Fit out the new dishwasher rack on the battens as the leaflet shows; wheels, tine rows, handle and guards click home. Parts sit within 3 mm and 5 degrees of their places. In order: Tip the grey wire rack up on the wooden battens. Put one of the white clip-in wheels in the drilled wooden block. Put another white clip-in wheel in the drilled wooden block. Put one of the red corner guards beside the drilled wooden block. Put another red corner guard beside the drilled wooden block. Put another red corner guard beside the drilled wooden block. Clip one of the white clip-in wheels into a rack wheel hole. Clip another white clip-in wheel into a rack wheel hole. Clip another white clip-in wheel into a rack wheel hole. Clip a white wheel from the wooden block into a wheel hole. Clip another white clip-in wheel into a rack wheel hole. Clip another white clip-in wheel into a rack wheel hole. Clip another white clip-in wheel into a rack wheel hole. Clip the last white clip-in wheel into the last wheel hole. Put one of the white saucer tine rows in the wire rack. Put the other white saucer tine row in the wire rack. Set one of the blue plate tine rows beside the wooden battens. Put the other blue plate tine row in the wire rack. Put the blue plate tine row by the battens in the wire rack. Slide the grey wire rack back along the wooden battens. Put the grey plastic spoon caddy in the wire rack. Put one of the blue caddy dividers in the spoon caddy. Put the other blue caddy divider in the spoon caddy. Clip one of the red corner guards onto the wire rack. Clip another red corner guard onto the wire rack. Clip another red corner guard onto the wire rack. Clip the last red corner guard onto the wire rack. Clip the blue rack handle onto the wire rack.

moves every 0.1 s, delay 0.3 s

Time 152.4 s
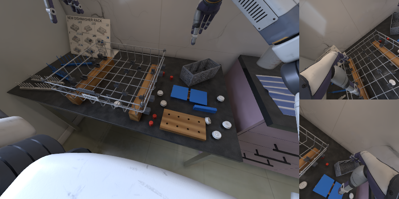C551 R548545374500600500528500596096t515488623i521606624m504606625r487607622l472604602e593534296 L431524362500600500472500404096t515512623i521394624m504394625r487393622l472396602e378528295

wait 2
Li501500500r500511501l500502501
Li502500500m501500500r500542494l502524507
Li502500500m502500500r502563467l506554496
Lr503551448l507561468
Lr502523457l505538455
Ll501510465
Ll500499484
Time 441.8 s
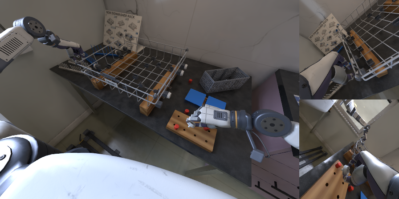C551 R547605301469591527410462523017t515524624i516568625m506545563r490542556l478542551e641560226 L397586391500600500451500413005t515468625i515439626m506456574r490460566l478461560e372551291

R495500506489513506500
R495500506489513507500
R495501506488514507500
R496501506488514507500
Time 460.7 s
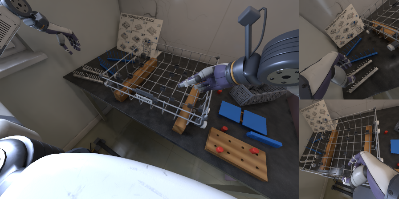C551 R531563318418557508543550575027t516518625i515576626m507543574r490540566l479539560e632554263 L395570392500600500454500411031t515476624i521430625m504430625r488430622l472427609e377549295

hold
hold
hold
hold
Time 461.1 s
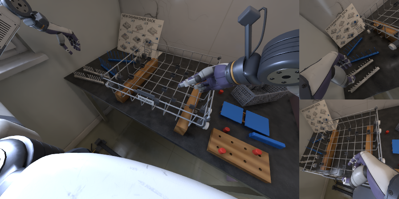C551 R530563318418557509543550575027t516518625i515576626m507543574r490540566l479539560e629554264 L395570392500600500454500411031t515476624i521430625m504430625r488430622l472427609e374549296

hold
hold
hold
L499507501
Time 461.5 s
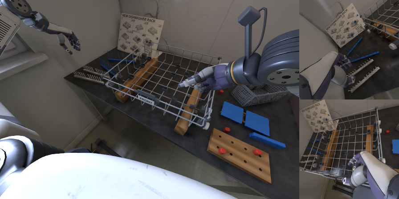C551 R530563318418557508543550575027t516518625i515576626m507543574r490540566l479539560e630554264 L395570392500600500454500411031t515476624i521430625m504430625r488430622l472427609e375549296

L499516501500499500500
L498528502
L496538503500498500500
L496546504500498500500
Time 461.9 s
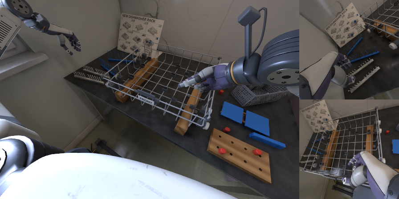C551 R530563318418557508543550575027t516518625i515576626m507543574r490540566l479539560e630554264 L395572393500600500454500411031t515476624i521430625m504430625r488430622l472427609e375549296

L495549503500497500500
L496547503
L497542502500498500500
L498536502
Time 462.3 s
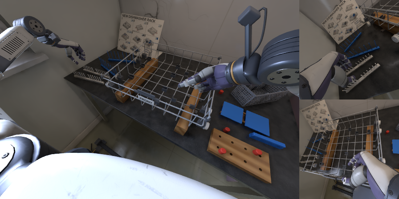C551 R530563318418557508543550575027t516518625i515576626m507543574r490540566l479539560e630554264 L393589394500600500456500410031t515476624i521430625m504430625r488430622l472427609e373552293

L499528501
L500519500
L500511500
L500505500
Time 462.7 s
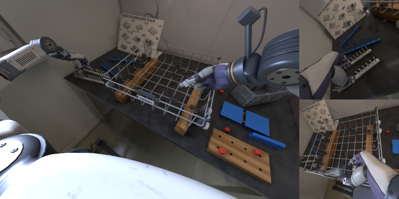C551 R530563318418557508543550575027t516518625i515576626m507543574r490540566l479539560e630554264 L392606395500600500459500409031t515476624i521430625m504430625r488430622l472427609e373555293

hold
hold
hold
L500503500
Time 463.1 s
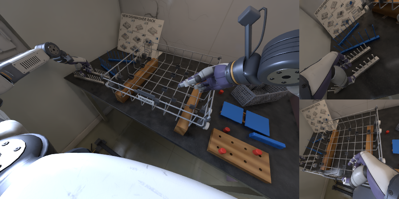C551 R530563318418557508543550575027t516518625i515576626m507543574r490540566l479539560e630554264 L392611395500600500459500409031t515476624i521430625m504430625r488430622l472427609e373556293

L500508500
L500515500500499499500
L500518500
L501518500
L501516500
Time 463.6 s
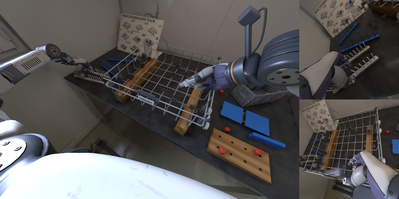C551 R530563318418557508543550575027t516518625i515576626m507543574r490540566l479539560e630554264 L392613395500600500459500409031t515476624i521430625m504430625r488430622l472427609e373556293

L500514500
L500513500
L500509500
L500506500
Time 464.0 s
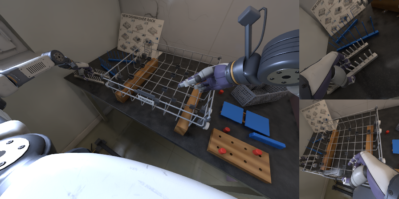C551 R530563318418557508543550575027t516518625i515576626m507543574r490540566l479539560e630554264 L392620395501600500459500409031t515476624i521430625m504430625r488430622l472427609e374558293

L500503500
hold
hold
Lt500495500i500504500m500504500r500506500l500505500
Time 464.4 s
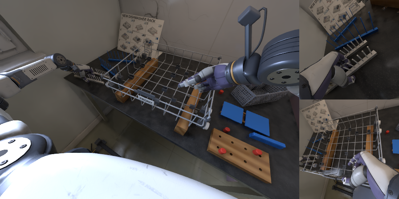C551 R530563318418557508543550575027t516518625i515576626m507543574r490540566l479539560e630554264 L392624395500600500459500409031t515476624i521430625m504430625r488430622l472427609e374559294

hold
Lt500495500i500504500m500504500r500506500l500505500
Lt500496500i500504500m500504500r500506500l500505500
Lt500496500i500504500m500504500r500506500l500505500
Lt500496500i500504500m500504500r500506500l500505500
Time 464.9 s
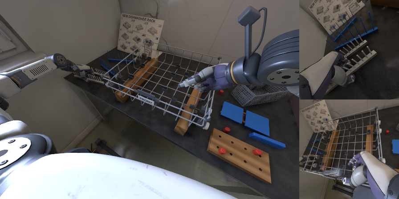C551 R530563318418557508543550575027t516518625i515576626m507543574r490540566l479539560e630554264 L392624395500600500459500409024t515473624i521433625m504434625r488435622l472432609e374559294

Lt500496500i500504500m500504500r500506500l500505500
Lt500496500i500504500m500504500r500506500l500505500
Lt500495500i500505500m500504500r500506499l500505500
Lt499500500i500505500m500504500r500501499l500505500
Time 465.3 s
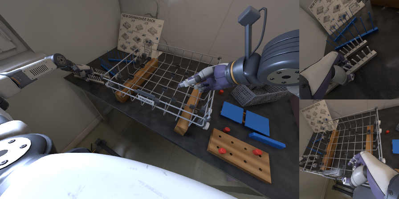C551 R530563318418557508543550575027t516518625i515576626m507543574r490540566l479539560e630554264 L392624395500600500459500409015t515469624i521438625m504439625r488442622l472438609e374559294

Li500499500m500504501l500505500
Lt500497499i500501499m500499500r500502499l501503500
Lt501488497i500505498m500500499r500501500
Lt501481495i500509498m500502498r500502499
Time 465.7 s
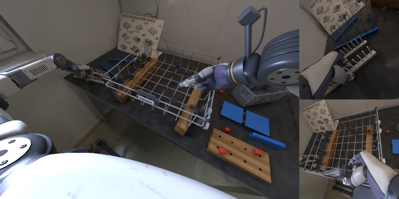C551 R530563318418557508543550575027t515518625i515576626m507543574r490540566l479539560e630554264 L392624395500600500459500409011t515468625i521441626m504442625r487445622l472443609e374559294

Lt502478493i499511497m500505498r501503499
Li499512496
Lt501480493
L500501500
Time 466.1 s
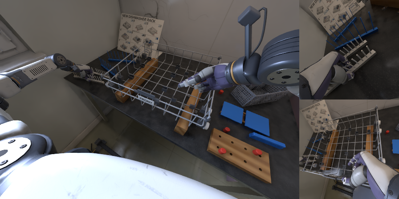C551 R530563318418557508543550575027t516518625i515576626m507543574r490540566l479539560e630554264 L392624395500600500459500409009t516466625i521441626m504442625r487445622l473446609e374559294

Lr500504498
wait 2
L500497500
L500492500
L501482500
L502473500
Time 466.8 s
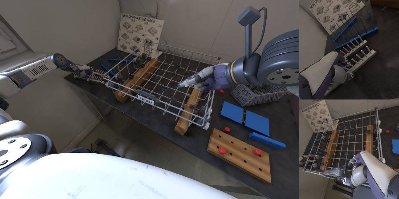C551 R530563318418557508543550575027t516518625i515576626m507543574r490540566l479539560e630554264 L392624395500600500459500409009t516466625i521441626m504443625r487446622l473446609e374559294

L506463499
L510457497500501500500e496488495
L515454495
L520453494500502500500
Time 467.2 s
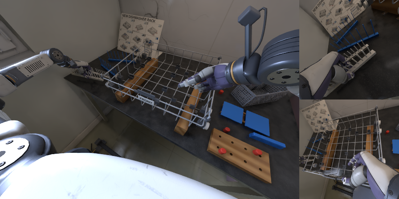C551 R530563318418557508543550575027t516518625i515576626m507543574r490540566l479539560e630554264 L393615394501600500459500409009t516466625i521441626m504443625r487446621l473446609e373557293

L522454494
L522453494500502500500
L523453494
L523454494500501500500
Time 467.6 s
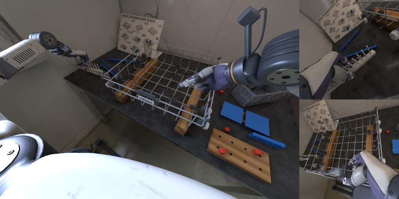C551 R530563318418557508543550575027t516518625i515576626m507543574r490540566l479539560e630554264 L400595392501600500457500410009t516466625i521441626m504443625r487446621l473446609e372553291

L526459493500502500500
L530466492
L537477490500502500500
L543488488e506495508
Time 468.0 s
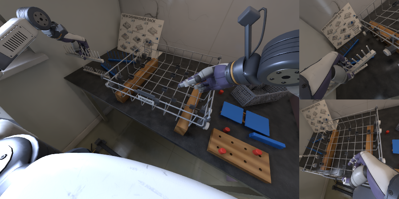C551 R530563318418557508543550575027t516518625i515576626m507543574r490540566l479539560e630554264 L410575390500600501456501410009t516466625i521441626m504443625r487446621l473446609e373551294

L547495487499502500500e506494508
L549499486e508497512
L551500486500501500500
L550500487500502500500
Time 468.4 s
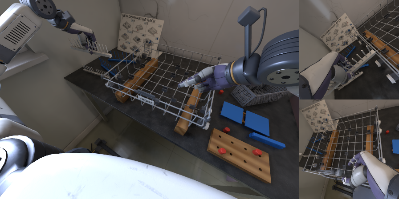C551 R530563318418557508543550575027t516518625i515576626m507543574r490540566l479539560e630554264 L427567385500600501454501411009t516466625i521441626m504443625r487446621l473446609e376549298

L550500486
L551500486500502499500
L551500486
L550500486500502500500t500480493i499512495r501502499
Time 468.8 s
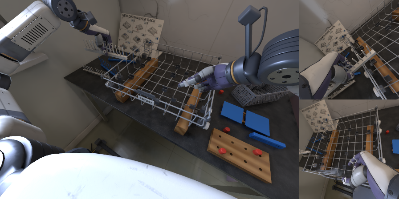C551 R530563318418557508543550575027t516518625i515576626m507543574r490540566l479539560e630554264 L448566379500600500451500413009t516466625i521441626m504443625r487446621l473446609e380548304

L550500486e523494522
L550500486500501500500e527492523
L551500486500502500500e529494523
L549502487
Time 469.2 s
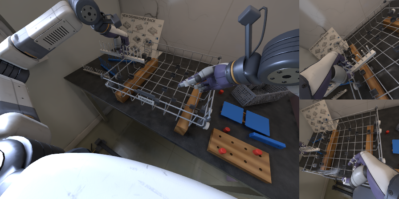C551 R530563318418557508543550575027t516518625i515576626m507543574r490540566l479539560e630554264 L470567373500600500449500414009t516466625i521441626m504443625r487446621l473446609e388548313

L541508489500501500500
L533517491500502499500
L520531494
L509542497500501500500
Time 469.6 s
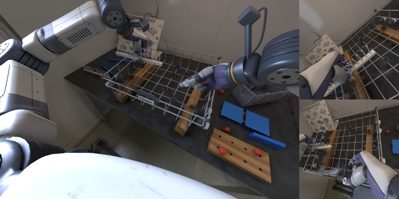C551 R530563318418557508543550575027t516518625i515576626m507543574r490540566l479539560e629554264 L492567368500600500447500415009t515466625i521441625m504443625r488446621l473446609e401545323

L503546499500502500500
L500543500e496516497
L499534500
L500524500
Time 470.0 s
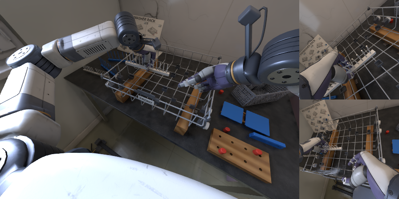C551 R530563318418557508543550575027t516518625i515576626m507543574r490540566l479539560e630554264 L499582365500600500446500416009t515466625i521441625m504443625r488446621l473446609e406550327

L500515500
L500509500
hold
hold
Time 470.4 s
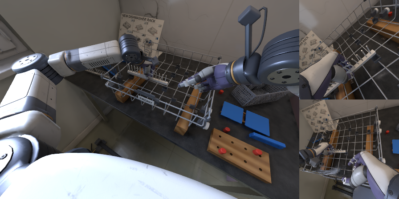C551 R530563318418557508543550575027t516518625i515576626m507543574r490540566l479539560e630554264 L499595365501600500445500417009t515466625i521441625m504443625r488446621l473446609e405556325

hold
L500501500499501500500
L500502500498502501500
L500504500498503501500
L500505500498503501500
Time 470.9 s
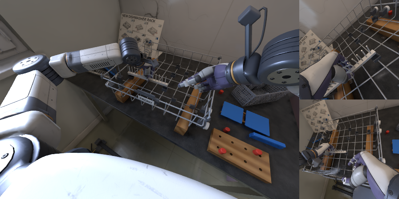C551 R530563318418557508543550575027t516518625i515576626m507543574r490540566l479539560e630554264 L499597365501600500445500417009t515466625i521441625m504443625r488446621l473446609e405557325

L500506500498502500500
L501506500
L500507500499501500500
L500507500
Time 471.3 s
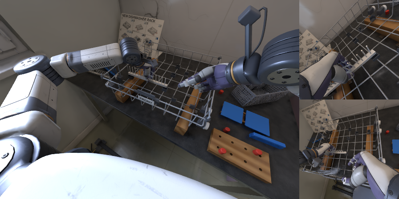C551 R530563318418557508543550575027t516518625i515576626m507543574r490540566l479539560e630554264 L499598365500600497442497419009t515466625i521441625m504443625r488446621l473446609e405558325

L500507500
L500508500
L500507500
L499506500
